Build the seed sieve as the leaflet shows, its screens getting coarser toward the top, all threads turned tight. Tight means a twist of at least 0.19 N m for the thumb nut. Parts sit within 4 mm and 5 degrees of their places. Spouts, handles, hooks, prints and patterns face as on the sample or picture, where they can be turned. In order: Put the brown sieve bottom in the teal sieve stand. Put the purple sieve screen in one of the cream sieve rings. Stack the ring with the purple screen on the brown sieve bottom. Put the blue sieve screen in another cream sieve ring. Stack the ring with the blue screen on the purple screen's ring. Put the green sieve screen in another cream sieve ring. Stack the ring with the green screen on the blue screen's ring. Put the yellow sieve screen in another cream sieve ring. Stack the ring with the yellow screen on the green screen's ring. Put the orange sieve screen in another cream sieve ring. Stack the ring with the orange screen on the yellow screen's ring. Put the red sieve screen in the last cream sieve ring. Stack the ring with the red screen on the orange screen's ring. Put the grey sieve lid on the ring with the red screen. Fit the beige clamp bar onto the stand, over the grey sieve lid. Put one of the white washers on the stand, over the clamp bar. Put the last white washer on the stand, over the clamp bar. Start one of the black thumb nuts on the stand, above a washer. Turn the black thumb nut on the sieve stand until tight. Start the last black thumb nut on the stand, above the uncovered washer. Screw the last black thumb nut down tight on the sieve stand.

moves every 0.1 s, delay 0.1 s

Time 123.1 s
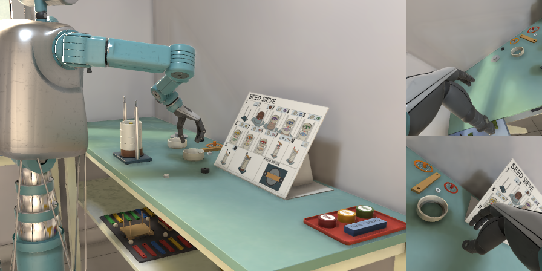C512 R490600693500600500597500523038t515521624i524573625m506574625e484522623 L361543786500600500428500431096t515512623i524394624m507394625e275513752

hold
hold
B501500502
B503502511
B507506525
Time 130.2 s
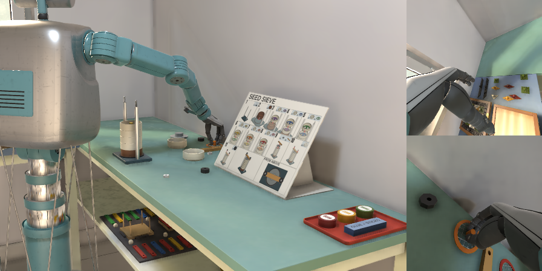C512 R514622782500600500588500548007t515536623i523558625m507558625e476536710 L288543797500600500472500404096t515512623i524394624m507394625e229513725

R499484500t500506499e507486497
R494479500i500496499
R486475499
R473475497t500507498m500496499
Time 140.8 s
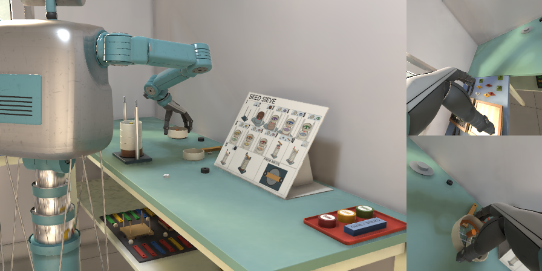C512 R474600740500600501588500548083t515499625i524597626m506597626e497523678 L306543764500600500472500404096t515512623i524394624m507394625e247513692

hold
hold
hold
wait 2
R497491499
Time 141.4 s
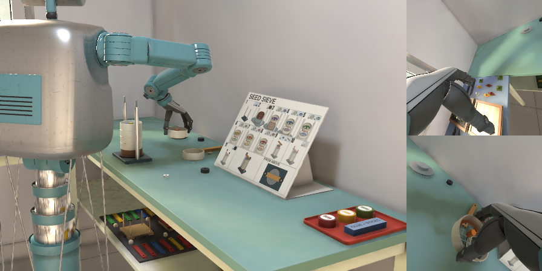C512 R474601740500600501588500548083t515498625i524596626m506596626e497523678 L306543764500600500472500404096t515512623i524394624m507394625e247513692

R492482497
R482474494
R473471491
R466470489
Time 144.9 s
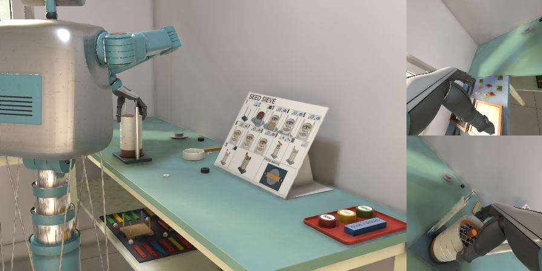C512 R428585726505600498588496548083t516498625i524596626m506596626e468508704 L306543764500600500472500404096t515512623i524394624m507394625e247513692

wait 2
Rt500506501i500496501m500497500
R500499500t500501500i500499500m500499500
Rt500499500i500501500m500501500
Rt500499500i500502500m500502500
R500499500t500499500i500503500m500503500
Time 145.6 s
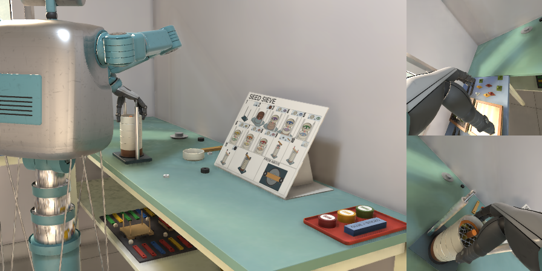C512 R428584726505600498588496548086t516496625i524598626m506597626e468507704 L306543764500600500472500404096t515512623i524394624m507394625e247513692

R500498500t500498500m500503500
R500493500500500501500t500494499i500505499m500507500
R501488500501500503500t500493499i500505499m500507500
R501483500501500504500i500505499
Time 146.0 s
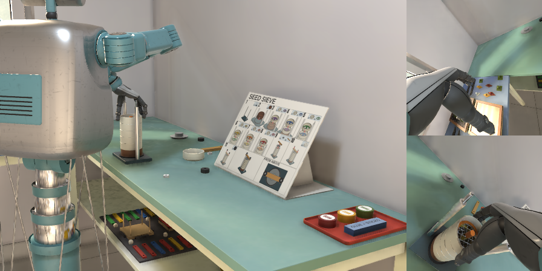C512 R428582726504600499588497548096t515491624i524603625m506604626e469506703 L306543764500600500472500404096t515512623i524394624m507394625e247513692

R501482499501500504500t500497499m501503499
R500488499
hold
hold
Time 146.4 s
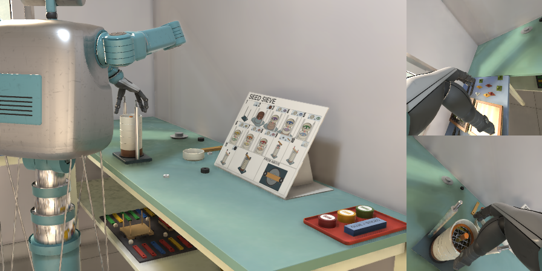C512 R428577726500600500588500548096t515488623i524604625m507606625e472503701 L306543764500600500472500404096t515512623i524394624m507394625e247513692

hold
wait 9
R506492502501500500500t500510502i500495501m500494500
R515486504t500516501i500489500m500489500e513487490
R529488507t500515501i500489500m500488500e524486482
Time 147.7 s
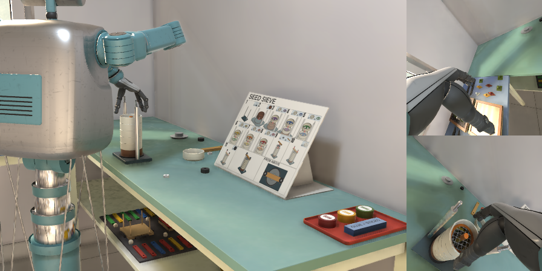C512 R430575727500600500588500548095t516492624i524600626m507604625e474501699 L305543764500600500472500404096t515512623i524394624m507394625e247513692

R541494509t500511500m500488500
R549500511t499510500i500493499m500488500
R551505512t499513500i500489500m500488500
R551509512t500512500i500488500m500488500
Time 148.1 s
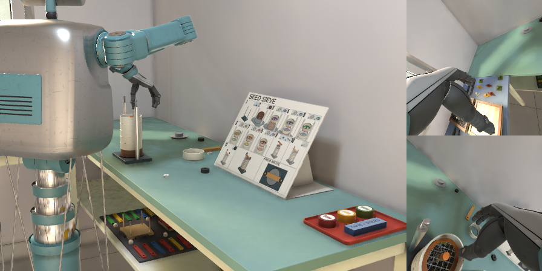C512 R445573730500600500588500548069t515506625i524591625m507590625e485499691 L306543764500600500472500404096t515512623i524394624m507394625e247513692

R551511512t500510500i500488500m500488500e526506472
R551514512t500499500i500499500m500499500e522506474
R551516512t500504499i500498500m500498499e518508477
R549519510t500501500i500496500m500496500e514510481
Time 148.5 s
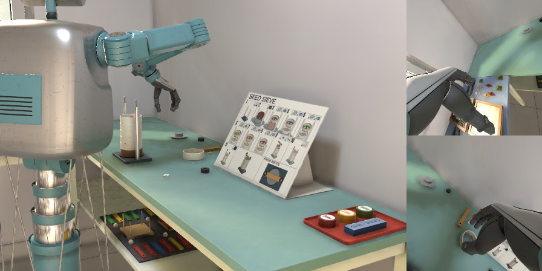C512 R469578736500600500588500548047t515517625i524579625m507578625e498503677 L306543764500600500472500404096t515512623i524394624m507394625e247513692

R548522509t500503500i500495500m500495500e512511483
R546525509t500502500i500495500m500496500
R546527509t500505499e509521487
R546528508t500501500i500499500m500499500
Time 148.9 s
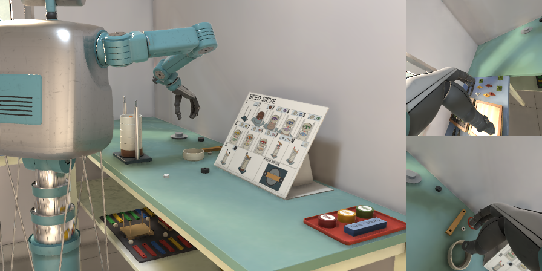C512 R486586739500600500588500548040t515519624i524574626m507574625e501506672 L306543764500600500472500404096t515512623i524394624m507394625e247513692

R546527507
R546525507
R546525508
R545524508
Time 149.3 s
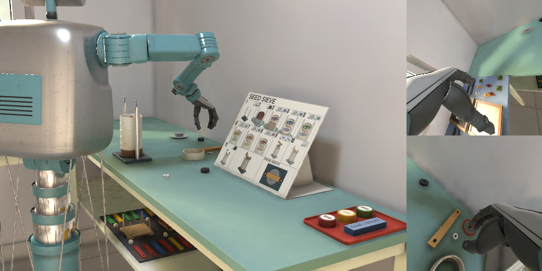C512 R508599743500600500588500548038t515520624i524573625m507574625e503516669 L306543764500600500472500404096t515512623i524394624m507394625e247513692

R543523507
R537521506e494512509
R529519505
R519516504
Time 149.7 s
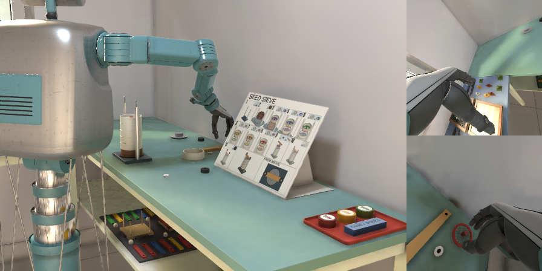C512 R524607745500600500588500548038t515520624i524573625m507573625e502520671 L306543764500600500472500404096t515512623i524394624m507394625e247513692

R512513503
R506507502
hold
hold
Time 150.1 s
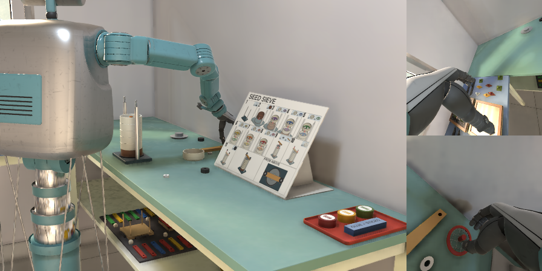C512 R530613746500600500588500548038t515520624i524573625m507573625e500524674 L306543764500600500472500404096t515512623i524394624m507394625e247513692

hold
R500508500t500504500i500496500m500496500
R499517499t500509500i500490500m500491500
R499521499t500512500i500488500m500488500
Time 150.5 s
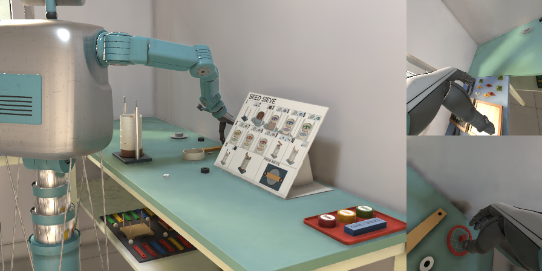C512 R530616746500600500588500548031t515523624i524570626m507570625e499526674 L306543764500600500472500404096t515512623i524394624m507394625e247513692

R499518500t500512500i500487500m500488500
R500514500t500509500i500494500m500495500
R499509500t500504500i500495500m500495500
R500504500t500500499m500499499
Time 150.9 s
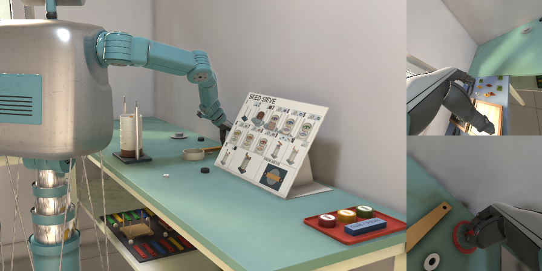C512 R530622746500600500588500548010t515535625i524559626m507560625e497531676 L306543764500600500472500404096t515512623i524394624m507394625e247513692

R500502500t501503498i499496499m500497499
Rt501508497i499495498m500496498
Rt501510497
Rt500506499i499498499m500498500
hold
Rm499498499
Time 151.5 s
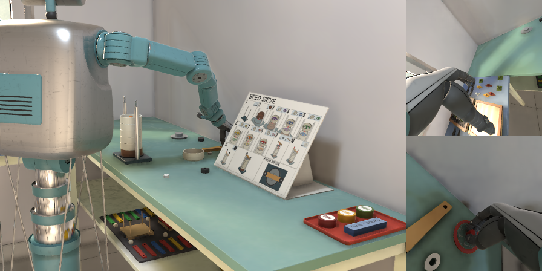C512 R529622746500600500588500548007t515535624i523557625m506558625e496531676 L306543764500600500472500404096t515512623i524394624m507394625e247513692

Ri500497499
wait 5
R500498500
R500495500
R500489500
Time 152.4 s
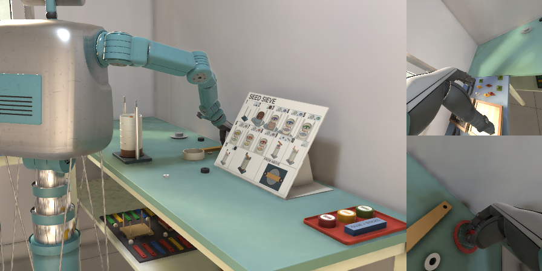C512 R530622746500600500588500548007t515536624i524557625m506558625e497531676 L306543764500600500472500404096t515512623i524394624m507394625e247513692

R499484500
R497476499e508480495
R492472496e511478489
R480473489e514483480
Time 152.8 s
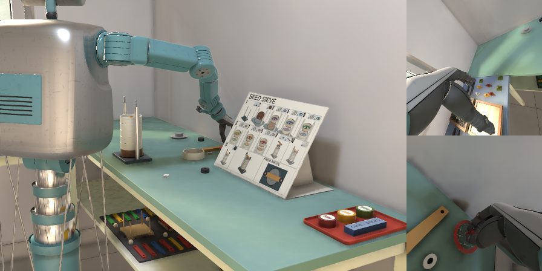C512 R528612745500600501588500548007t515536624i524557625m506558625e500523673 L306543764500600500472500404096t515512623i524394624m507394625e247513692

R467479482i499496499m500497499e514489475
R458487477t500506498
R454497475t500507498m500496499
R454503476i499496499
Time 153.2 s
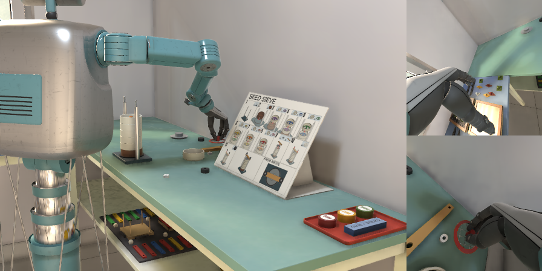C512 R512607736500600501588499548007t515536624i524556625m506558625e505520663 L306543764500600500472500404096t515512623i524394624m507394625e247513692

R456507477t501508498
R462508479i499495499
R468508483t501506498i499496499e498503504
R477508488t501505499m500497499
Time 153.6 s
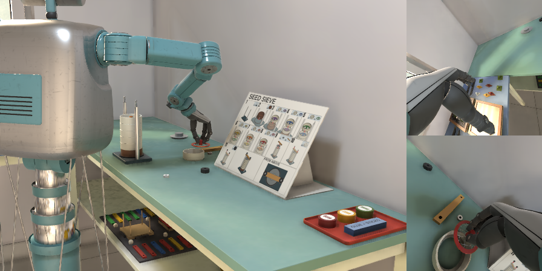C512 R496609728500600501588499548006t515536624i524556626m506558625e505522662 L306543764500600500472500404096t515512623i524394624m507394625e247513692

R485507493
R493505496
R497502498i499497499
hold
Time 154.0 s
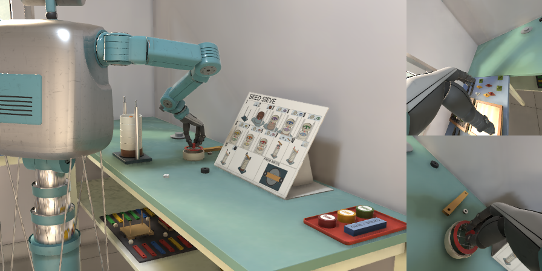C512 R492611726500600501588500548007t515535624i524556626m506558625e505523664 L306543764500600500472500404096t515512623i524394624m507394625e247513692

hold
hold
R500502501
R500503502499500500500
R499504501
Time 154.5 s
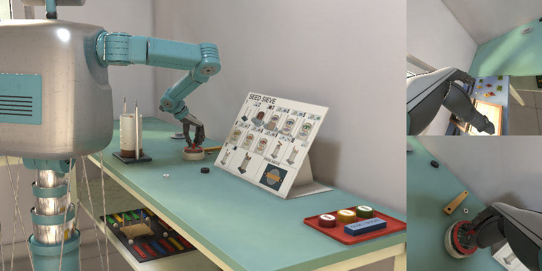C512 R492612726500600500588500548007t515535624i524556626m506558625e504523664 L306543764500600500472500404096t515512623i524394624m507394625e247513692

R499504500
R500505500
R501506500
R501509500
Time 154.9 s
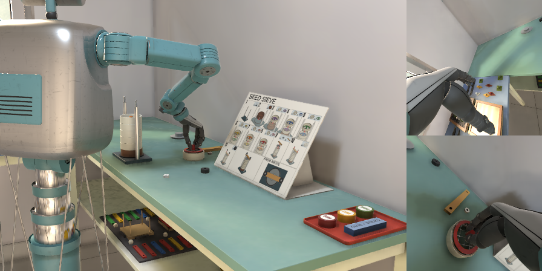C512 R491614726500600500588500548007t515535624i524556626m506558625e504524665 L306543764500600500472500404096t515512623i524394624m507394625e247513692

R500512500
R499514500
R500513500
R500507500
